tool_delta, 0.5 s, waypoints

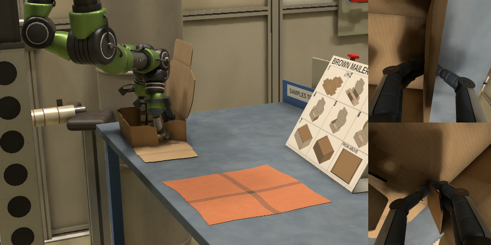R -71 510 1868, 24 94 26, 34 -33 88, 0, tips 0 -7 144, 12 8 146, -12 7 147. L -155 513 2051, 1 100 -5, -24 5 97, 13, tips 0 13 143, 12 -17 145, -12 -16 145. Base. Camera 536, -1 25 97, 100 4 0

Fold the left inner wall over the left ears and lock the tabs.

R500500500500500500500t500510496i500487494m500480489 L501503500501500500487t500480490i500516494m500517494 B500500500
